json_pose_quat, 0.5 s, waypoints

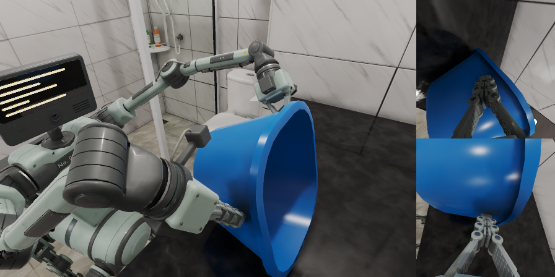R 736 -141 1106, 37 51 -78, 89 -42 14, 0. L 789 120 1105, 50 -64 -59, 79 5 62, 0. Camera 808 -370 1436, -36 73 -58, 91 41 -4
{"right": {"position": [0.736, -0.141, 1.106], "rotation": [0.118, -0.783, -0.523, -0.314], "gripper": 0.000}, "left": {"position": [0.789, 0.120, 1.105], "rotation": [0.453, 0.691, 0.563, -0.010], "gripper": 0.000}}

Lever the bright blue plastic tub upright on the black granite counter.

{"right": {"position": [0.739, -0.128, 1.122], "rotation": [0.045, -0.741, -0.547, -0.388]}, "left": {"position": [0.788, 0.112, 1.120], "rotation": [0.529, 0.681, 0.505, 0.047]}}
